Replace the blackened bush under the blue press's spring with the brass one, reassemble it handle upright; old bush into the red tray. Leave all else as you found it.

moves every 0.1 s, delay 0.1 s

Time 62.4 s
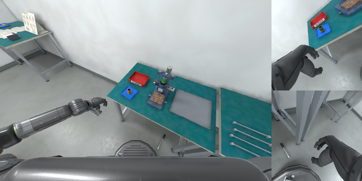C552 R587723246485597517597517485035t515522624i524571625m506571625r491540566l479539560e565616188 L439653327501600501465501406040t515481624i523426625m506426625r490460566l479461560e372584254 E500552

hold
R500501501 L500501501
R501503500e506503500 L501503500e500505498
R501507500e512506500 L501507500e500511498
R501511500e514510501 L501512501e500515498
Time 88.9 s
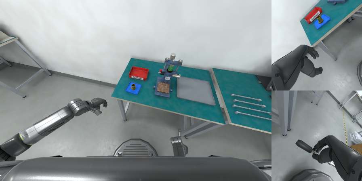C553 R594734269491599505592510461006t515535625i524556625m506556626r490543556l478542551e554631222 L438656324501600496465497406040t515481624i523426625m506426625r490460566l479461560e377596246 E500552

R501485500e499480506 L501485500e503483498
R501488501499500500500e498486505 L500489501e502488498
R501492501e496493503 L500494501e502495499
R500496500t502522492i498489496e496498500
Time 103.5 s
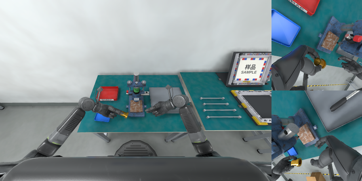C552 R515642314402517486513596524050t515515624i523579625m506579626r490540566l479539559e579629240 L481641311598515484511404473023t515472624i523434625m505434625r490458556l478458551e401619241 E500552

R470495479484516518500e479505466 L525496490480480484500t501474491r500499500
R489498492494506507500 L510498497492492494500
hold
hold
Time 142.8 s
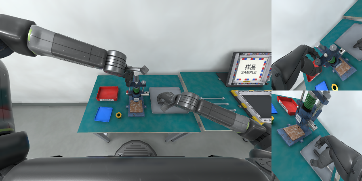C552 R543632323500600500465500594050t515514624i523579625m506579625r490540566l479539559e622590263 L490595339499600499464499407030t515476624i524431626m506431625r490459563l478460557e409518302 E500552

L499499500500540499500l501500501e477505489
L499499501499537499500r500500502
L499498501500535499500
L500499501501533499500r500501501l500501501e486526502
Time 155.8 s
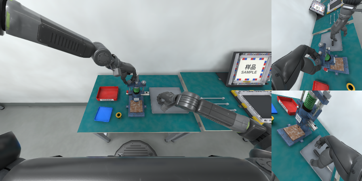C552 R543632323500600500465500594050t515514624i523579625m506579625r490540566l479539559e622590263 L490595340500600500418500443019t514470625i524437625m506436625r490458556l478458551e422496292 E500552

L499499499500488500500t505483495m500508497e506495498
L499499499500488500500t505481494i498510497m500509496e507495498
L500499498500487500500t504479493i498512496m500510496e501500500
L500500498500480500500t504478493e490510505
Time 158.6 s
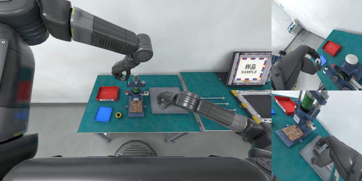C552 R541627325500600500479500598035t516522624i523572625m507572625r490540566l478539559e614594272 L478590340500600500587500451019t515470624i524437626m506436625r490457556l478458551e428509305 E500552

R478446520500538500500t500507499i500496500m500497500r500500499e443500566 L479547498500539500500t502478492m500510496e464519500
R483456516500530500500t499496501i500502501m500501501r500500501l500500501e462471562 L490546498500530500500m500510496e479522505
R489467511500522499500e485440553 L496535498500521500500e485520505
R493473508499519499500e495427543 L498529497500516500500e484525505
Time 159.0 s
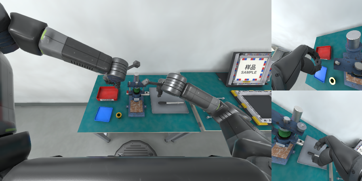C552 R534607332500600500525500597030t515525624i523570625m506570625r490540566l479539560e600585296 L471607339500600500551500414019t515470624i524437625m506436625r490457556l478458551e418517305 E500552

R494474507500518500500t500498500e492428533 L498527497501515500500e480531505
R490472508500520500500e484429528 L495532498501517499500e474540502
R485467511500524500500e474424526 L493541498500523499500e469551499
R482462513500529500500e464422521 L492550497500527500500e463560493
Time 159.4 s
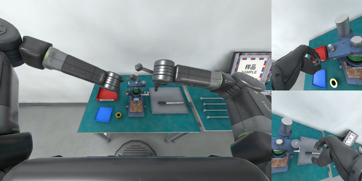C552 R530597336500600500551500586034t515522624i523571626m506571625r490540566l478539560e593554309 L469620339500600500529500404019t515470624i524437625m506436625r490457556l478458551e407533306 E500552

R480469511500532500500e457432514 L491557498501531500500e463562486
R478479507500535500500e452447510 L491563498501534499500e465560480
R476492502500534500500e450463507 L491565497500535499500e472554477
R475500499500533500500e451472505 L491564497500534499500e482544482
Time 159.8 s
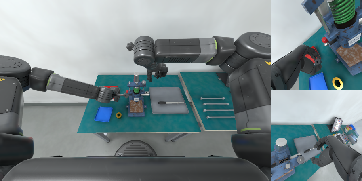C552 R522586340501600500584499554034t515522624i523571626m506571625r490540566l478539560e575531313 L466644338500600500484500401019t515470624i524437625m506436625r490457556l478458551e395557300 E500552

R475504498500533500500e450477502 L493558498501528500500e493534489
R477505499500532500500e454481499 L496547499501518500500e502526496
R485503499500521501500e470488498 L499532499501509499500e505520499
R495500499500509501500 L500520499e504514499
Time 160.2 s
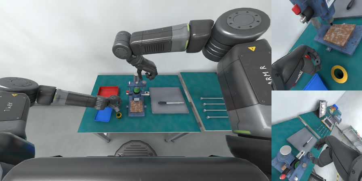C552 R512588340501600500599499511034t515522624i523571626m506571625r490540566l478539560e557524313 L464667337500600500451500413019t515470624i524437625m506436625r490457556l478458551e395569297 E500552

L501509499500500500500e502509499
hold
hold
hold
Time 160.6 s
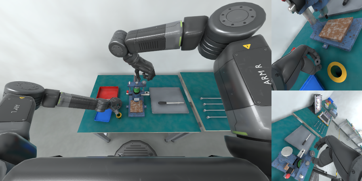C552 R511588340500600500600500507034t515522624i523571626m506571625r490540566l478539560e557523313 L464671337500600500450500413019t515470624i524437625m506436625r490457556l478458551e395571297 E500552

hold
hold
R502499499
R503499499 L502498500
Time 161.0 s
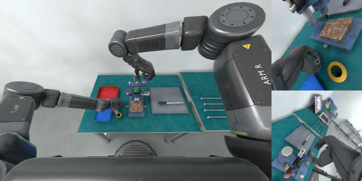C552 R511588340500600500600500508034t515522624i523571626m506571625r490540566l478539560e557523313 L464671337500600500451500413019t515470624i524437625m506436625r490457556l478458551e395571297 E500552

R503499499 Lt501479493
hold
hold
hold
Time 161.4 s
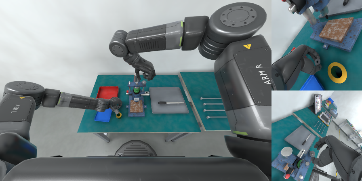C552 R512588340500600500600500508034t515522624i523571626m506571625r490540566l478539560e557523313 L464671337500600500451500413019t515470624i524437625m506436625r490457556l478458551e395571297 E500552

Lt501488497i499506498m500506498
Lt500499500i500501500m500501500
Lt500501500i500499500m500499500
Lt500501500i500498500m500498500
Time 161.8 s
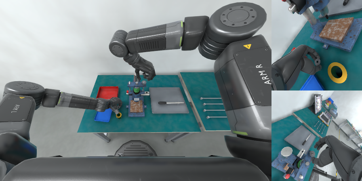C552 R512588340500600500600500508034t515522624i523571626m506571625r490540566l478539560e557523313 L464671337500600500451500413021t514472625i524436625m506435625r490457556l478458551e395571297 E500552

L501499499t500501500i500498500m500498500
Lt500502500i500497500m500497500
Lt501507500i500492500m500493500r500501502l500501501
Lt501508500i500491500m500492500r500501504l501502505
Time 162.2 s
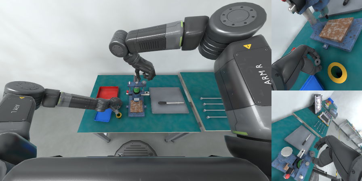C552 R512588340500600500600500508034t515522624i523571626m506571625r490540566l478539560e557523313 L464671337500600500451500413026t514474625i524433625m506432625r490457556l478458551e395571297 E500552

Lr500503505l500501503
Lm500498500r500502506l501501505
Lr500500504l501501504
Lr500499503
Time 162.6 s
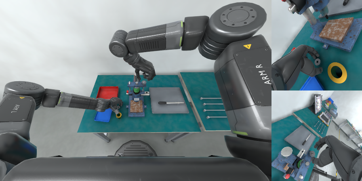C552 R512588340500600500600500508034t515522624i523571626m506571625r490540566l478539560e557523313 L464671337500600500451500413041t515481625i524425625m506425625r490460562l478460555e395571297 E500552

Lr500500502
Ll500500501
Lr500501501
Lr500500501
hold
R501502498 L501493499
R501510498e496497499 L501480499
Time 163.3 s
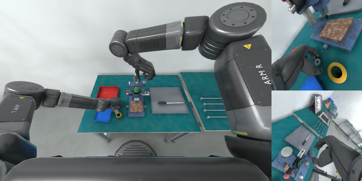C552 R512588340500600500600500508034t515522624i523571626m506571625r490540566l478539560e557524313 L464671337500600500451500413041t515481625i524425625m506425625r490460566l479461559e395570297 E500552

R502516498e493494498 L501470500
R502518499e491493498 L500465500e491478498
R501514499e493496498 L500472499e490486494
R501507499e496498499 L501484499
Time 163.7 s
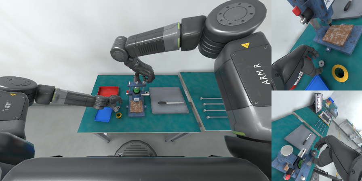C552 R512595340500600500600500508034t515522624i523571626m506571625r490540566l478539560e554521312 L464659337500600500451500413041t515481625i524425625m506425625r490460566l479461559e391563296 E500552

hold
hold
hold
Rt500504501i500494500m500495500
Rt500504500
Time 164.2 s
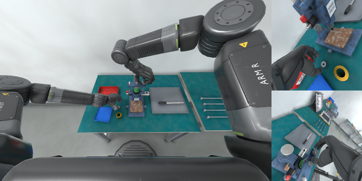C552 R512596340500600500600500508034t515523624i523571626m506571625r490540566l478539560e554521312 L464657337500600500451500413041t515481625i524425625m506425625r490460566l479461559e391562296 E500552

Rt500505500i500494500m500495500
Rt500505500i500493500m500495500
Ri500494500m500495500
Rt500501500i500497499m500499500
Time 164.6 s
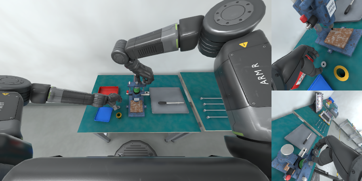C552 R512596340500600500600500508022t515527625i524564626m506565626r490540566l478539560e554521312 L464657337500600500451500413041t515481625i524425625m506425625r490460566l479461559e391562296 E500552

Rt501514496i499492497m500494497r500500498l501500499
Rt503529489i498486494m499488494r500500497l501500497
Rt505539482i497480492m499482491r500500497
Rt505537483m499483492r500500497l501500497
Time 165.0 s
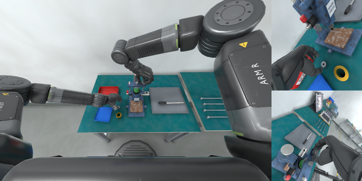C552 R512596340500600500600500508018t514530624i525563625m506563625r490540564l479539557e554521312 L464657337500600500451500413041t515481625i524425625m506425625r490460566l479461559e391562296 E500552

R501498499500497500500t505531487i496482493m499485493r500500497
R501498499500493500500t504526490i496484495m499487495r500500497l500500498
R501498499500488500500r500500497l500500498
R501499499501484500500m500488495r500500497l500500498
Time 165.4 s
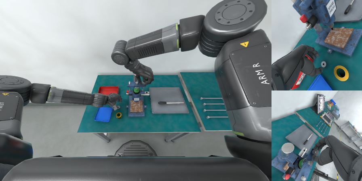C552 R512596340501600499599500517018t515530624i523564626m505563625r490540560l479540555e555520312 L464657337500600500451500413041t515481625i524425625m506425625r490460566l479461559e391562296 E500552

R501499499501481501500
R501499499500478501500i498483494r500501498l500501498
R501499499500476500500
R501499499500475500500
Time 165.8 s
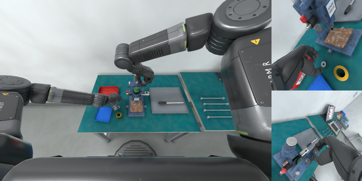C552 R512596340500600500589500546018t515530624i523564626m505563625r491541558l479540552e559518311 L464657337500600500451500413041t515481625i524425625m506425625r490460566l479461559e391562296 E500552

R501499499500473500500r499501499l500501499e515492496
R501499499500472500500
R501499499500470500500 L501499499
R501499499500468501500r500501499l500501499
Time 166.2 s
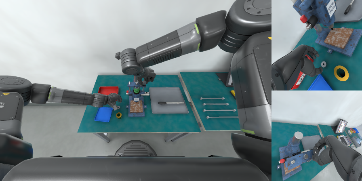C552 R512597340501600500564499577018t515530624i523564626m505563625r490541557l478541552e566516310 L464657338500600500451500413041t515481625i524425625m506425625r490460566l479461559e391563296 E500552

R501499499500473501500
R501499499500486500500e511497496
hold
hold
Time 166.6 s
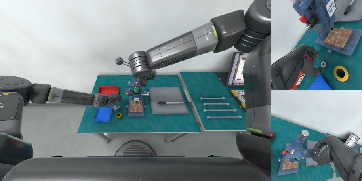C552 R512596340501600500543500590018t516530624i523564626m505562625r490542556l478542551e572515308 L464657337500600500451500413041t515481625i524425625m506425625r490460566l479461559e391562296 E500552

hold
R501499499500476501500t501526490m500489495r500501500
R501499499500452501500t501528489i498482494m500488495e545503488
R502499499500441501500t502525491i498484495m500489496
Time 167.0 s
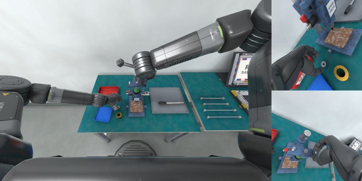C552 R512596340500600500513500599018t514530624i524563626m505562625r490543556l478542551e581516306 L464657337500600500451500413041t515481625i524425625m506425625r490460566l479461559e391562296 E500552

R502499499500442500500e549509482
R501499499500450500500i497484494
R501499499500459500500t502528489i497482493m500488494e523499486
R501499499500464501500t502531488i497481493m500487494
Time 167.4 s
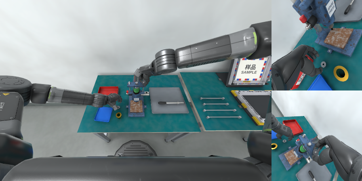C552 R512596340501600500449500586018t515530624i523563626m505562625r490543556l478542551e594518301 L464657337500600500451500413041t515481625i524425625m506425625r490460566l479461559e391563296 E500552

R501499499500466501500
R501499499500468501500
R501499499500469500500t502527490i498483494m500489495e514531504
R501499499500469500500t502521492i498486495m500492496e516547507
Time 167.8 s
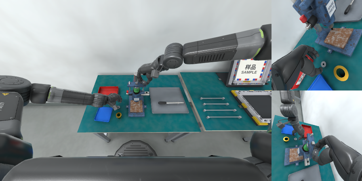C552 R512596340500600500413500549018t514529624i523563626m506562625r490543556l478542551e602524299 L464657337500600500451500413041t515481625i524425625m506425625r490460566l479461559e391562296 E500552

R501499499500465500500e510556510
R501499499501459500500e499561514
R501499500501454500500t502521493m500491497e487556516
R501499500500449500500t502523492i498485495
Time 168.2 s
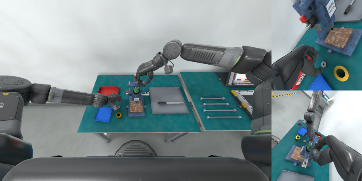C552 R512596340500600500400500496019t515530624i523564626m506563625r490543556l478542551e602547303 L464657337500600500451500413041t515481625i524425625m506425625r490460566l479461559e391562296 E500552

R501499500500442500500t502525491i498483494m500489496
R501499500501439500500t503528489i498482493m500487494e450507525
R501499499501439500500t503529488i497481493m500486494e446495523
R501499499501439500500
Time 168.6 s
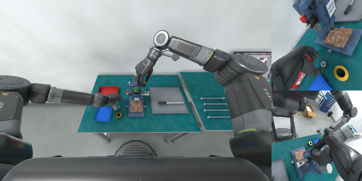C552 R512596340499600500436499423018t514530624i524563626m507563625r490543556l478542551e584552313 L464657337500600500451500413041t515481625i524425625m506425625r490460566l479461559e391562295 E500552

R501499499501439499500t503527490i497483494m499488495e445487514
R501499499501439499500t503528489e447476510
R501499499501438499500t504530488i497482493m499487494e450466505
R501499499501439500500e460470501
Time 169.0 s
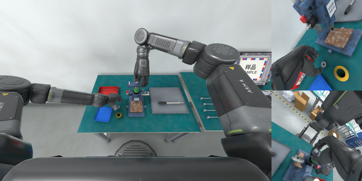C552 R512596340500600500517500401018t514530624i524563626m506563625r490543556l478542551e563543317 L464657337500600500451500413041t515481625i524425625m506425625r490460566l479461559e391562295 E500552

R501498499501441500500e469472498
R501499499500461500500
hold
R501499500500497500500t502523492i498485495m500491496
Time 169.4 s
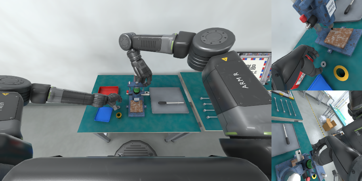C552 R512596340500600499567499426018t515530624i524563626m506562625r490543556l478542551e555536316 L464657337500600500451500413041t515481625i524425625m506425625r490460566l479461559e391562296 E500552

Rt502521493i498486495m500492497
Rt502523492i498485495m500491496
Rt502520494i498487496m500492497
Rt501508498i499495499m500497499
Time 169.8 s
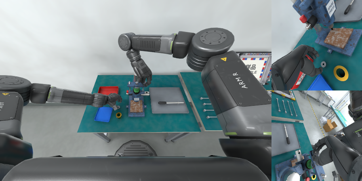C552 R512596340500600499568499426019t514530624i525563626m507563625r490543556l478542551e555536316 L464657337500600500451500413041t515481625i524425625m506425625r490460566l479461559e391562296 E500552

R501499499501501500500t500499500i499500500m499500500
R501499499501502500500t500499500i500501500m500501500
R501499499500505500500t500498500i500502500m500501500
R501499499500523501500t500498500i500502500m500502500e506503501
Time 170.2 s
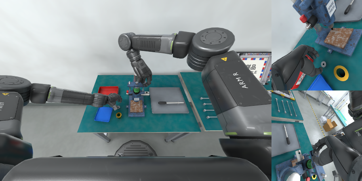C552 R512596340501600500565499424023t514527624i524566626m506565626r490543556l478542551e555536316 L464657337500600500451500413041t515481625i524425625m506425625r490460566l479461559e391562296 E500552

R502499499501546501500t500496499i500505499m500504499r500500501l500500501
R503499499500559500500t501497500i499504499m500505499r500499502l501498503e528504500
R503499499500563500500i499502500m500503500r500498506l501497504
R502499499500563500500r500499504l500499503e547499493
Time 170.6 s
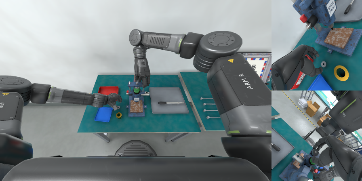C552 R512596340501600500497500400031t515524624i524570625m506570625r490542559l479540554e566538316 L464657337500600500451500413041t515481625i524425625m506425625r490460566l479461559e391562295 E500552

R501499498500563501500m500499500l500499502
R501498498500562501500t500501500m500499500r500500502l500500502e555491483
R501498498500563501500
R501498498500563500500r500500502l500500502e548481475
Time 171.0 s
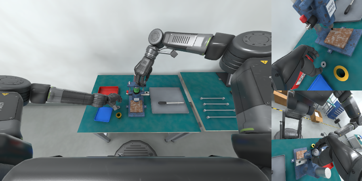C552 R512596340501600500420501440030t515524624i523569626m506569625r490541562l478540556e587535310 L464657337500600500451500413041t515481625i524425625m506425625r490460566l479461559e391562295 E500552

R501499498500562501500r500500502e539473473
R500498499501556501500l500500502
R499499498501551501500r500500502e504452478
R499499498500544500500l501500501
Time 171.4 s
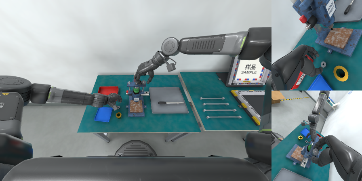C552 R512596340501600500401501517030t515524624i523569626m506569625r490541565l478540558e597521300 L464657337500600500451500413041t515481625i524425625m506425625r490460566l479461559e390563296 E500552

R499498498500531501500r500499501l501500501e475448485
R499498498500520501500r500499501
R500499499500515500500
R501499499500513499500e473473492
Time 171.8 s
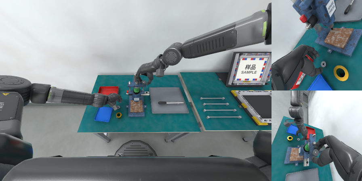C552 R512596340500600500412500548030t515524624i523569626m506569625r490540566l479540559e590505296 L464657337500600500451500413041t515481625i524425625m506425625r490460566l479461559e391562296 E500552

R501499499500513499500e479480494
R501499499500514500500e487488496
R500499498500514500500e492493497
R500499498500514500500e496497499
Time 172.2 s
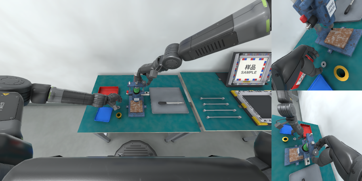C552 R512596340501600500424501565030t515524624i523569626m506569625r490540566l479540559e581497293 L464657337500600500451500413041t515481625i524425625m506425625r490460566l479461559e391563296 E500552

R500499498500516500500e507507503
R501500499500526500500e519521510
R501499500501536500500
R501498501501544501500
